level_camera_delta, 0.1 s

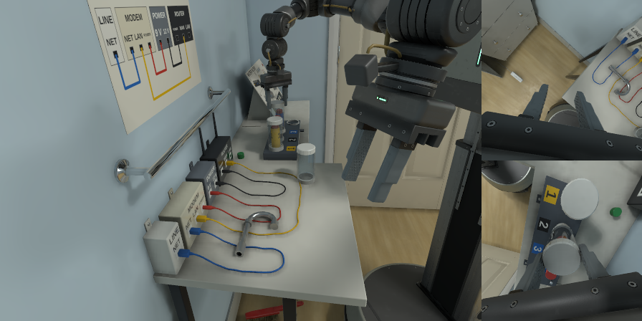R 109 343 1134, 0 100 1, -95 0 -32, 57. L 141 216 331, -31 95 -9, -28 0 96, 46. Camera 528, -5 45 89, 99 10 0

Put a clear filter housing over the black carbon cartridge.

R500510499500500500496 L500500500
